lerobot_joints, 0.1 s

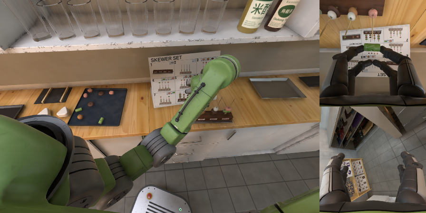R joints 47 -18 56 83 86 128 -12, 215 -616 100, -44 -61 -66, -1 74 -67, 126, tips 18 -74 147, 18 74 147, -18 74 147, -18 -74 147. L joints -33 13 57 73 82 156 57, 570 14 234, 53 20 -82, -36 93 0, 31, tips 18 21 147, 18 -25 147, -18 -8 142, -18 8 143. Torso joints 677. Base. Head 19 52. Camera 103 23 667, 58 21 -79, 33 -94 0
{"right_j1.pos": 47.3, "right_j2.pos": -18.2, "right_j3.pos": 55.9, "right_j4.pos": 83.0, "right_j5.pos": 85.6, "right_j6.pos": 127.6, "right_j7.pos": -12.1, "right_grip.pos": 100, "right_thumb_x.pos": 18.4, "right_thumb_y.pos": -73.9, "right_thumb_z.pos": 146.7, "right_index_x.pos": 18.4, "right_index_y.pos": 73.8, "right_index_z.pos": 146.7, "right_middle_x.pos": -18.4, "right_middle_y.pos": 73.8, "right_middle_z.pos": 146.7, "right_ring_x.pos": -18.4, "right_ring_y.pos": -73.7, "right_ring_z.pos": 146.7, "left_j1.pos": -33.3, "left_j2.pos": 12.7, "left_j3.pos": 56.6, "left_j4.pos": 72.6, "left_j5.pos": 82.0, "left_j6.pos": 156.2, "left_j7.pos": 57.1, "left_grip.pos": 24, "left_thumb_x.pos": 18.0, "left_thumb_y.pos": 21.2, "left_thumb_z.pos": 147.2, "left_index_x.pos": 18.4, "left_index_y.pos": -25.5, "left_index_z.pos": 147.2, "left_middle_x.pos": -18.4, "left_middle_y.pos": -7.8, "left_middle_z.pos": 142.5, "left_ring_x.pos": -18.4, "left_ring_y.pos": 7.6, "left_ring_z.pos": 142.6, "t1.pos": 677.2, "forward.pos": 0.0, "left.pos": 0.0, "turn_left.pos": 0.0, "pan.pos": 19.5, "tilt.pos": 52.3}

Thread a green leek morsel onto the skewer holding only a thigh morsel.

{"right_j1.pos": 47.3, "right_j2.pos": -16.9, "right_j3.pos": 53.0, "right_j4.pos": 84.8, "right_j5.pos": 85.4, "right_j6.pos": 127.9, "right_j7.pos": -12.3, "right_grip.pos": 100, "right_thumb_x.pos": 18.4, "right_thumb_y.pos": -73.8, "right_thumb_z.pos": 146.7, "right_index_x.pos": 18.4, "right_index_y.pos": 73.6, "right_index_z.pos": 146.7, "right_middle_x.pos": -18.4, "right_middle_y.pos": 73.6, "right_middle_z.pos": 146.7, "right_ring_x.pos": -18.4, "right_ring_y.pos": -73.6, "right_ring_z.pos": 146.7, "left_j1.pos": -32.9, "left_j2.pos": 10.4, "left_j3.pos": 58.7, "left_j4.pos": 70.2, "left_j5.pos": 88.0, "left_j6.pos": 150.1, "left_j7.pos": 63.6, "left_grip.pos": 13, "left_thumb_x.pos": 18.0, "left_thumb_y.pos": 10.3, "left_thumb_z.pos": 143.5, "left_index_x.pos": 18.4, "left_index_y.pos": -7.6, "left_index_z.pos": 142.3, "left_middle_x.pos": -18.4, "left_middle_y.pos": -7.0, "left_middle_z.pos": 142.3, "left_ring_x.pos": -18.4, "left_ring_y.pos": 7.5, "left_ring_z.pos": 142.8, "t1.pos": 681.1, "forward.pos": 0.1, "left.pos": 0.1, "turn_left.pos": 0.0, "pan.pos": 19.6, "tilt.pos": 52.2}
